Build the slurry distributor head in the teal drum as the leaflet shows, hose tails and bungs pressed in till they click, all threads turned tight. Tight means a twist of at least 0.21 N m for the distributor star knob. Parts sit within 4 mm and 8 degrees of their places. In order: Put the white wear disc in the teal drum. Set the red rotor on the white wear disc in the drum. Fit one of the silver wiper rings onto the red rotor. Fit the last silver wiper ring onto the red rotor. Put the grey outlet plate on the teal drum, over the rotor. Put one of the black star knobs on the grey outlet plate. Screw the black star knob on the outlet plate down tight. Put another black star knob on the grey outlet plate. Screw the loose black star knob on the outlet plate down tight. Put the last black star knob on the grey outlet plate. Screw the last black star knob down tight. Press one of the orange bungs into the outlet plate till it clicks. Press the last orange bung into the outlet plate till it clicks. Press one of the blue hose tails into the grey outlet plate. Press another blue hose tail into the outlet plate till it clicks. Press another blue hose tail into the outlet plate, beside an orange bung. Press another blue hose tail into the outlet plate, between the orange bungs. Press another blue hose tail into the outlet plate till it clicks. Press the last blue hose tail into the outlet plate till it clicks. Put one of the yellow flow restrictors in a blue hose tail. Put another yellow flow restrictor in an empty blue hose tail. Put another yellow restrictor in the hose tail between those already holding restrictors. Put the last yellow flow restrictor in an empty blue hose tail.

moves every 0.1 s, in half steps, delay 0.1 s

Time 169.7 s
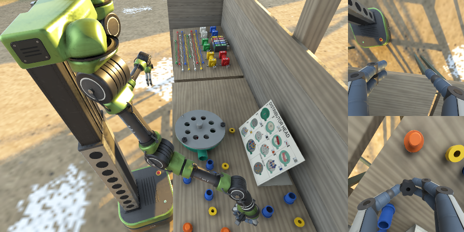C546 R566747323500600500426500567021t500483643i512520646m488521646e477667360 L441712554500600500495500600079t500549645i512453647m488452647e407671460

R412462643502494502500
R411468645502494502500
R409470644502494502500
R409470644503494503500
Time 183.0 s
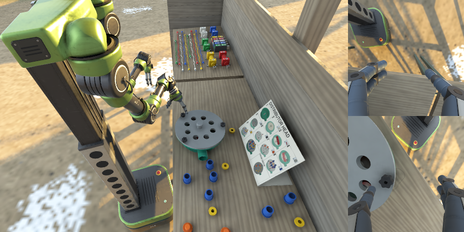C546 R492729488500600499413501550126t500426646i512574647m488574647e456662414 L441712555500600500495500600079t500549645i512453647m488452647e407671460

R499550494
R499548496
R498530498
hold
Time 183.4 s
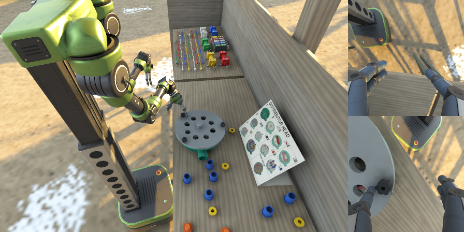C546 R492736487500600499413501550126t500426646i512574647m488574647e456662415 L441712555500600500495500600079t500549645i512453647m488452647e407671460

hold
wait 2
R497498497
R491498496
R487498495502500500500t500499500
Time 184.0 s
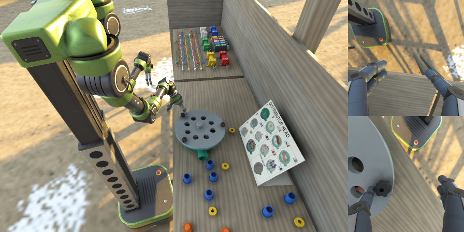C546 R492737487500600499413501550126t500426646i512574647m488574647e456662415 L441712555500600500495500600079t500549645i512453647m488452647e407671460

R485498495
R483498494t500501500
R481500492
R481500492t500504501
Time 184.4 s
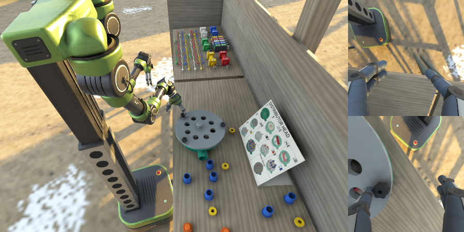C546 R490736487500600500413500550126t500421644i512574647m488574647e455663413 L441712555500600500495500600079t500549645i512453647m488452647e407671460

R482500490t500506502
R482498490t500507503
R481498492t500508504
R480498496t500509504
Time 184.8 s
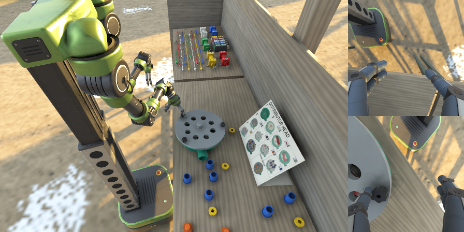C546 R488736485500600500413500550126t500421643i512574647m488574647e454664412 L441712555500600500495500600079t500549645i512453647m488452647e407671460

R480500498502500500500t500510504
R482500500t500510504
R481500502t500510504
R480500506t500510504
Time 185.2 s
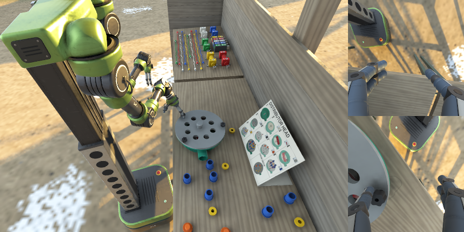C546 R485736484500600500414500551126t500424645i512574647m488574647e453664411 L441712555500600500495500600079t500549645i512453647m488452647e407671460

R482498508
R483498511
R485498511
R487498512t500503501
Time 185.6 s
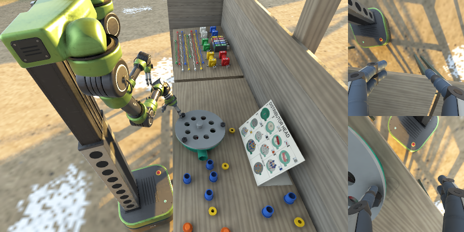C546 R483736485500600500414500551126t500430647i512574647m488574647e453664411 L441712555500600500495500600079t500549645i512453647m488452647e407671460

R489498512t500501500
R491498512t500498500
R491498512t500496499
R495498515t500496499
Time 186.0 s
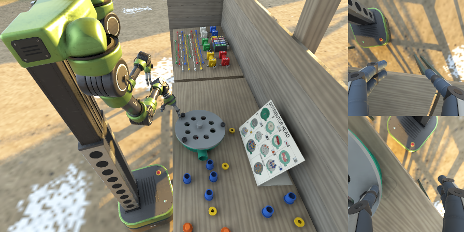C546 R481737488500600500414500551126t500430648i512574647m488574647e452663413 L441712555500600500495500600079t500549645i512453647m488452647e407671460

R496498518t500496498
R501498516t500495498
R502498517t500494498
R505496515t500494498
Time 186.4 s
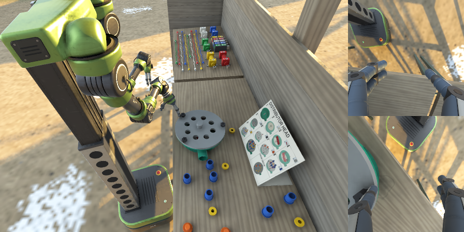C546 R480737490500600500414500551126t500429647i512574647m488574647e452662416 L441712555500600500495500600079t500549645i512453647m488452647e407671460

R507496514t500494497
R510498510t500493497
R512496511t500493496
R512496511
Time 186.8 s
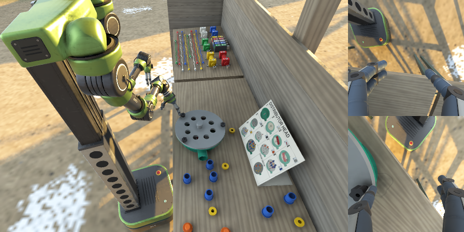C546 R481737492499600500414499550126t500428647i512574647m488574647e453661418 L441712555500600500495500600079t500549645i512453647m488452647e407671460

R515498507t500492496
R515498505
R518498504t500491496
R518500502
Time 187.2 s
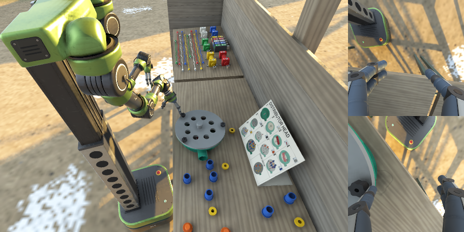C546 R483736495500600501413499550126t500429646i512574647m488574647e454659421 L441712555500600500495500600079t500549645i512453647m488452647e407671460

R521500498t500489496
R520500494
R521500490t500489495
R519500488t500490495
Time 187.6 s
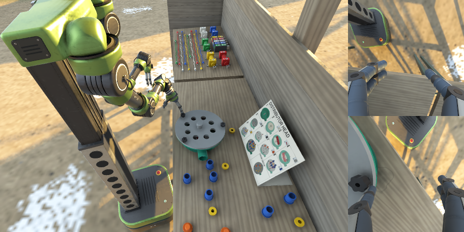C546 R485736496500600501413499549126t500426646i512574647m488574647e455658421 L441712555500600499495501600079t500549645i512453647m488452647e407671460

R516500485t500491495
R512500482
R510500482t500495497
R511498480t500496498
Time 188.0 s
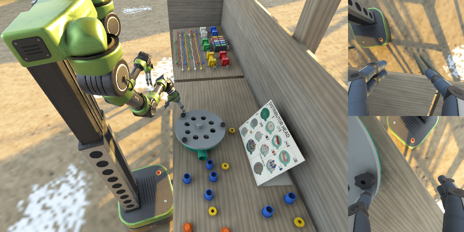C546 R488736495500600501413499549126t500421643i512574647m488574647e456659421 L441712555500600500495500600079t500549645i512453647m488452647e407671460

R511498480t500498499
R507498479t500500501
R505500478t500502501
R503500478t500503502
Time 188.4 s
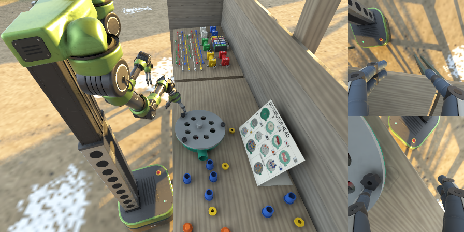C546 R490736493500600501413500549126t500419643i512574647m488574647e456660419 L441712555500600500495500600079t500549645i512453647m488452647e407671460

R503502478t500505502
R498502479t500506503
R496502479t500506503
R494500478t500507503
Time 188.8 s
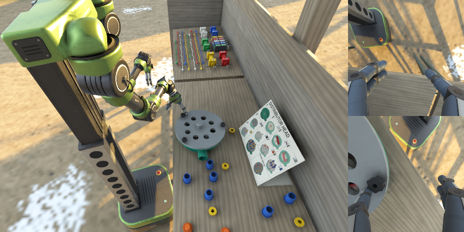C546 R491736490500600501413500549126t500420643i512574647m488574647e456661416 L441712555500600500495500600079t500549645i512453647m488452647e407671460

R493502478t500508503
R488502479t500509503
R486502481t500509504
R483502484t500509504
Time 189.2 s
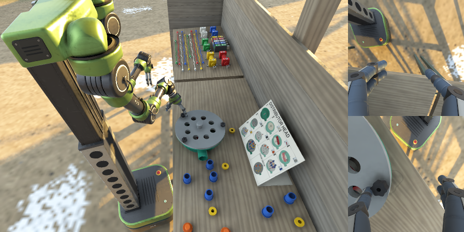C546 R490736488501600500413500549126t500422644i512574647m488574647e455662414 L441712555500600500495500600079t500549645i512453647m488452647e407671460

R483500486t500510504
R484500488t500511505
Rt500512505
Rt500512505
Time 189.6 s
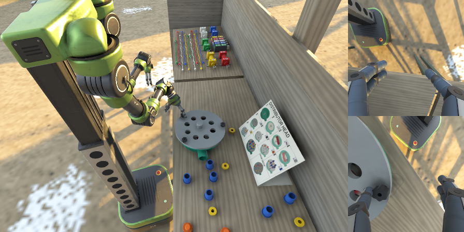C546 R488736485501600500413501550126t500422644i512574647m488574647e454664412 L441712555500600500495500600079t500549645i512453647m488452647e407671460

Rt500513505
hold
R496502501t500513504
Rt500513504
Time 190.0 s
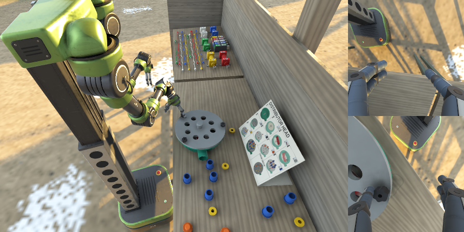C546 R488736485501600500414501550126t500424645i512574647m488574647e454664412 L441712555500600500495500600079t500549645i512453647m488452647e407671460

R500502500502496500500t500505502i500494500m500494500
R513502497502484502500t500501501i500488500m500488500
R530502492500468502500i500489500m500489500
R546504487500446502500i500490499m500490499
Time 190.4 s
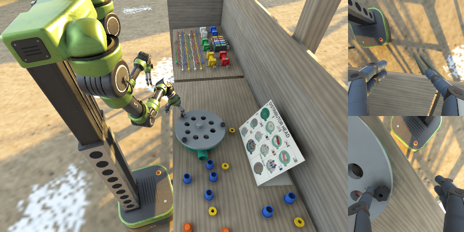C546 R490736485500600500411500545122t500424645i512564647m488563647e455664410 L441712555500600500495500600079t500549645i512453647m488452647e407671460

R553502483500428500500t500501500i500489499m500490499
R553500481500418500500i500489500m500489500
R545500479500414498500i500488500m500488500
R534498483502412498500t500499500i500487500m500487500
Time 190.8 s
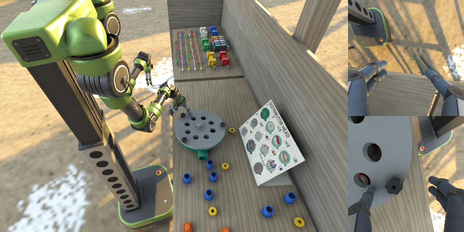C546 R498737483499600500400499504109t500426645i512551647m488551647e455667402 L441712555500600500495500600079t500549645i512453647m488452647e407671460

R523498489502416498500i500488500m500488500
R513498495502430498500i500488500m500488500
R507498497500448498500i500488500m500488500
R502498498500470498500t500509503i500496500m500496500
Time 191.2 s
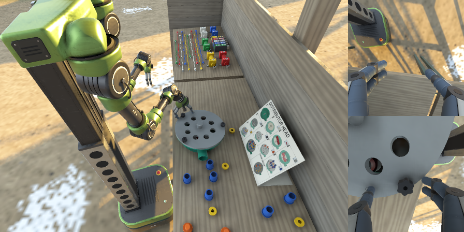C546 R502737482499600500407499463096t500424646i512537647m488537647e455670396 L441712555500600500495500600079t500549645i512453647m488452647e407671460

Rt500502500m500499500
Rt500508499i500497500m500497500
Rt500508498m500496500
Rt500510499
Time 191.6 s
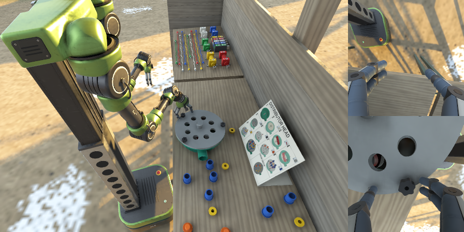C546 R502737482500600500409500458083t500433646i512534647m488534647e455670395 L441712555500600500495500600079t500549645i512453647m488452647e407671460

Rt500511500
Rt500512500
R498500498t500512500
Rt500511500
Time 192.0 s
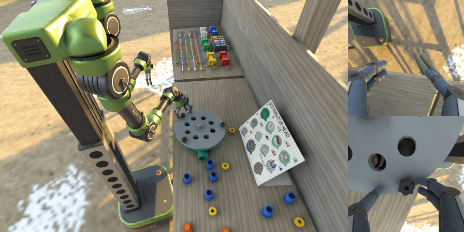C546 R502737482500600500409500458070t500445646i512532647m488532647e455670395 L441712555500600500495500600079t500549645i512453647m488452647e407671460

R499498496t500511500i500492500m500492500
R500496492500500498500t500512500i500488500m500488500
Rt500511500i500488500m500488500
Rt500512500i500488500m500488500
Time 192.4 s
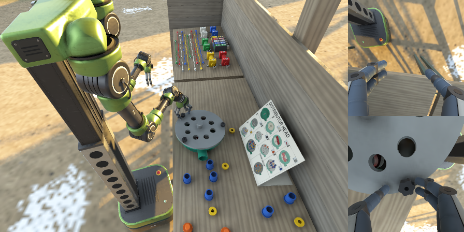C546 R502737481500600500409500458049t500458646i512525647m488524647e454670394 L441712555500600500495500600079t500549645i512453647m488452647e407671460

R499498496t500512500i500495500m500495500
Rt500512500i500500499m500500499
Rt500513499i500501499m500501499
Rt500513500
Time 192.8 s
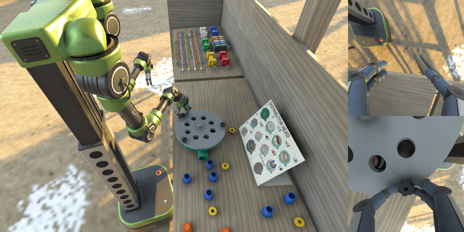C546 R502737481500600500409500458029t500474646i512521647m488520647e454670394 L441712555500600500495500600079t500549645i512453647m488452647e407671460

Rt500504499i500495499m500495499
R499498496500502500500t500513494i500485495m500485495
R499498496500516500500t500524487i500475490m500475490
R501498496500530500500t500532481i500470486m500470486
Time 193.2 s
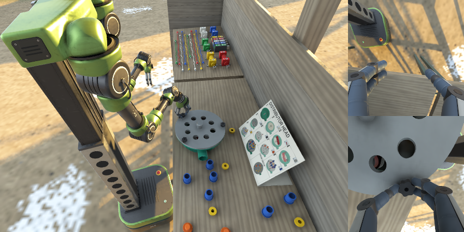C546 R502737481500600500408500460022t500479644i512518646m488518646e454670394 L441712555500600500495500600079t500549645i512453647m488452647e407671460

R503496497500542500500t500534480i500470486m500469485
R503496497502548500500
R503496497502550500500
R501496496500550498500
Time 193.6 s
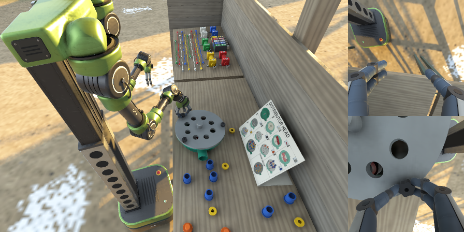C546 R502737481499600500401499483021t500480643i512518646m488518646e455669397 L441712555500600500495500600079t500549645i512453647m488452647e407671460

R501496496500550498500
R501496496500552498500
R501496496500552500500
R501496496500552500500
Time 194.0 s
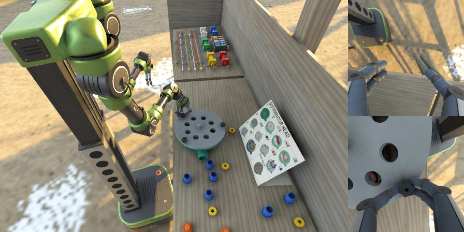C546 R502737481499600501401499511021t500480643i512518646m488518646e456667402 L441712555500600500495500600079t500549645i512453647m488452647e407671460

R501496496500550500500
R501496496500550498500t500532482i500470485
R501496496498550498500
R501496496498552500500
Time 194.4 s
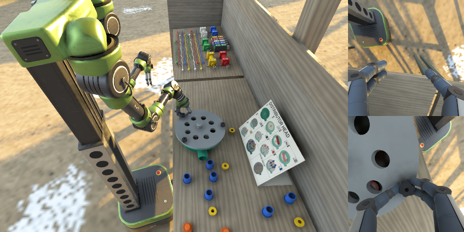C546 R502737481500600501408499538021t500480643i512518646m488518646e458665407 L441712555500600500495500600079t500549645i512453647m488452647e407671460

R501496496498552500500
R501496494500552500500
R501496494500550498500
R501496494500550500500
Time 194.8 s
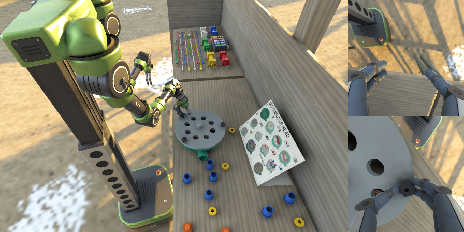C546 R502737481500600501422499563021t500480643i512518646m488518646e460663412 L441712555500600500495500600079t500549645i512453647m488452647e407671460

R501496494500550500500
R501496494498552500500
R501496494498552500500
R501496494498552500500
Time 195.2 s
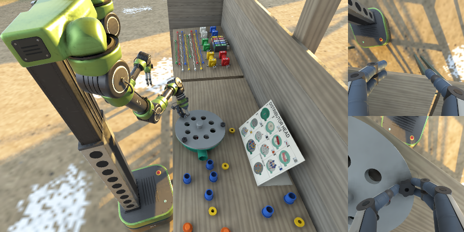C546 R502737480500600501443499582021t500480643i512518646m488518646e462660416 L441712555500600500495500600079t500549645i512453647m488452647e407671460

R501496494500552500500
R501496494500552500500
R501496494500552500500
R501496494498550500500t500531483i500469485m500468484
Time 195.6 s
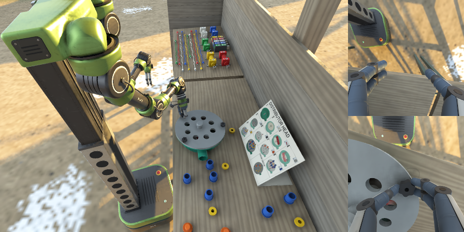C546 R502737480500600501468499595021t500480643i512518646m488518646e465658419 L441712555500600500495500600079t500549645i512453647m488452647e407671460

R501496494498536500500
hold
hold
R501496494500504500500
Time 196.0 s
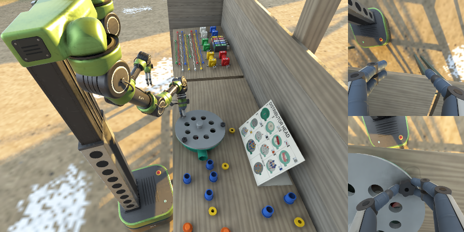C546 R502737480500600500482500598021t500480643i512518646m488518646e466656421 L441712555500600499495500600079t500549645i512453647m488452647e407671460

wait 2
R501498494t500518492i500482493m500481493
Rt500502500i500498500m500498500
Rt500499500i500501500m500501500
R501496494t500498500i500502500m500502500
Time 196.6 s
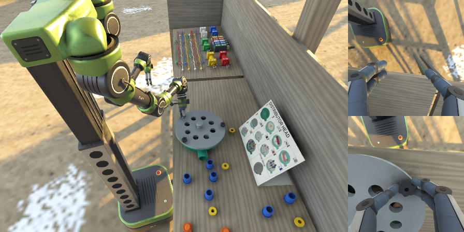C546 R502737480500600501483499599024t500479644i512520647m488520647e467656421 L441712555500600500495500600079t500549645i512453647m488452647e407671460

Rt500497499i500503499m500503499
R501496496500498500500t500492500i500508499m500508499
R500498498498488500500t500491501i500511499m500511499
R498498500498472500500t500493502i500511500m500509500
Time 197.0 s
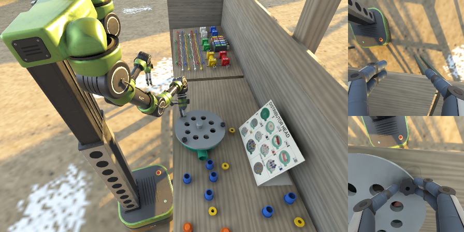C546 R502736480500600500483500599034t500474644i512526646m488525646e467656421 L441712555500600500495500600079t500549645i512453647m488452647e407671460

R498498500498450500500t500496502i500505501m500505501
R498498500500428500500t500498501i500501501m500501501
R498498500500414500500i500498500
R498498500500408500500t500499500
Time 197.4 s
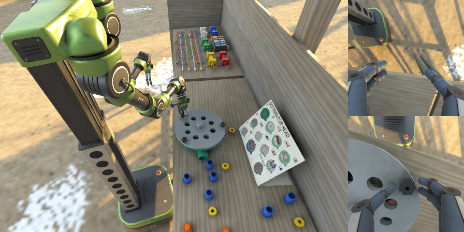C546 R502736481499600500450500587047t500468645i512532647m488532647e463659418 L441712555500600500495500600079t500549645i512453647m488452647e407671460

R498498498500406498500i500499500
R500498498500404498500
R498496498500404498500
R498496498500404498500
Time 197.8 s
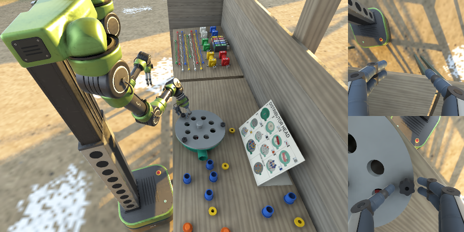C546 R502736481499600500417500555047t500468645i512532647m488532647e460663412 L441712555500600500495500600079t500549645i512453647m488452647e407671460

R498498498500406498500
R498498498500406498500
R498498498500406498500
R499498496500406498500
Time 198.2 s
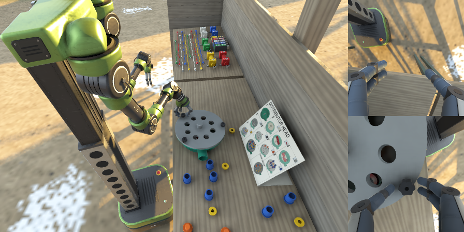C546 R502736481499600499400499498047t500468645i512532647m488532647e456668401 L441712555500600500495500600079t500549645i512453647m488452647e407671460

R501498496500406498500
R501498496500406498500
R500498498500406498500
R500498498502408498500
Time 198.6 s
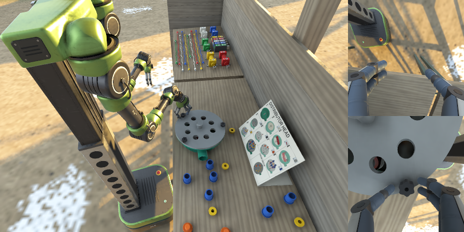C546 R502736481500600499415499448047t500468645i512532647m488532647e454670393 L441712555500600500495500600079t500549645i512453647m488452647e407671460

R500498498502422498500
R500498498502440498500
R500498498500464498500
R499498496500482500500
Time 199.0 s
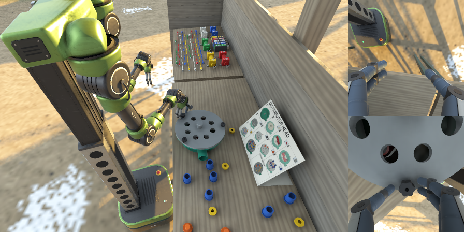C546 R502736481500600500438500422047t500468645i512532647m488532647e454671390 L441712555500600500495500600079t500549645i512453647m488452647e407671460

R498498498
hold
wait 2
R498500500t500508500i500492500m500491500
R496502499t500512500i500488500m500487500
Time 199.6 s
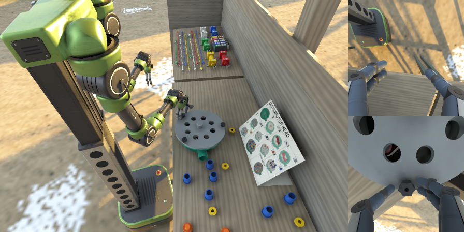C546 R502736481500600500442500419047t500468645i512532647m488532647e454671390 L441712555500600500495500600079t500549645i512453647m488452647e407671460

R496502499500498500500t500512500i500488500m500487500
R496500499t500511500i500488500m500489500
Rt500510496i500492497m500491497
Rt500525488i500482492m500480491
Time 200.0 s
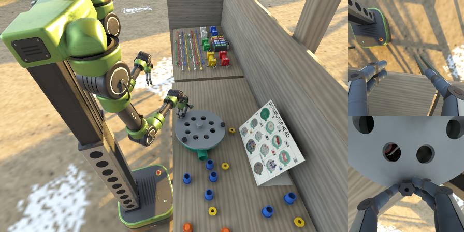C546 R502737481500600500442500418025t500478646i512520647m488521648e454671390 L441712555500600500495500600079t500549645i512453647m488452647e407671460

Rt500533480i500476488m500473486
Rt500527486i500481492m500478490
R497496497502510500500t500531483i500478490m500474488
R496494499502524498500t500533481i500475488m500470486
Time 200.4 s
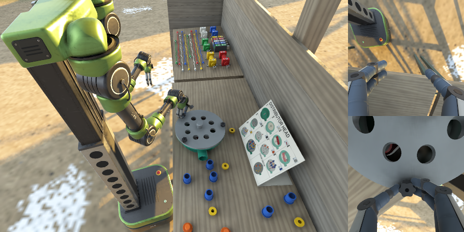C546 R502737481500600499442499418022t500480644i512518646m488520646e454671390 L441712555500600500495500600079t500549645i512453647m488452647e407671460

R496494499502538498500t500535479i500473487m500469485
R496494499502546498500i500474488
R496494499502548500500
R496494499502550500500
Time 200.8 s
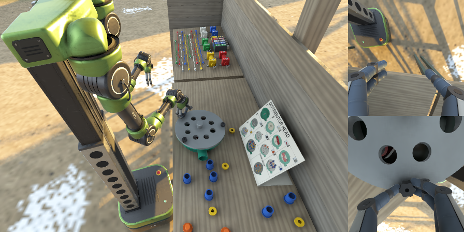C546 R502737481500600500427500431021t500481644i512518645m488520646e454671391 L441712555500600500495500600079t500549645i512453647m488452647e407671460

R496494499502550500500
R496494499502550498500
R496494501500550498500
R496494501500550498500
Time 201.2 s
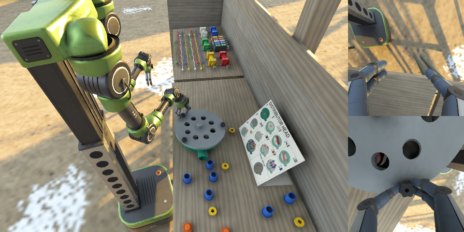C546 R502737481500600500413500450021t500481644i512518645m488520646e454670393 L441712555500600500495500600079t500549645i512453647m488452647e407671460

R496494501500550500500
R496494499502550500500
R498494502502552500500
R498494502502552498500
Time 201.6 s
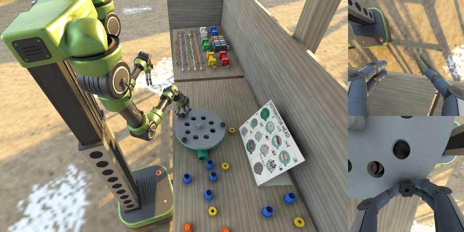C546 R502737480499600500402500479021t500481644i512518645m488520646e455669397 L441712555500600500495500600079t500549645i512453647m488452647e407671460

R498494502500550498500
R498494502500550498500
R498494502500550500500
R498494502500550500500
